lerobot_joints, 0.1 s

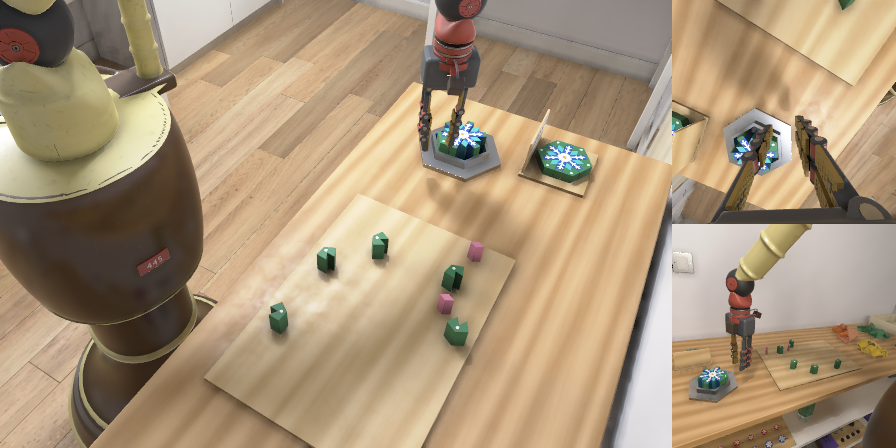R joints -55 30 29 78 1 42 -81, 399 532 102, 0 1 -100, -71 -71 -1, 37. Torso joints 254. Camera 855 -209 773, -47 48 -74, 71 70 1
{"j1.pos": -55.0, "j2.pos": 30.0, "j3.pos": 29.1, "j4.pos": 78.0, "j5.pos": 0.7, "j6.pos": 41.9, "j7.pos": -80.6, "grip.pos": 28, "t1.pos": 254.1}

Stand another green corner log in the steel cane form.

{"j1.pos": -50.3, "j2.pos": 25.3, "j3.pos": 31.3, "j4.pos": 83.5, "j5.pos": 0.6, "j6.pos": 39.2, "j7.pos": -85.3, "grip.pos": 28, "t1.pos": 254.1}
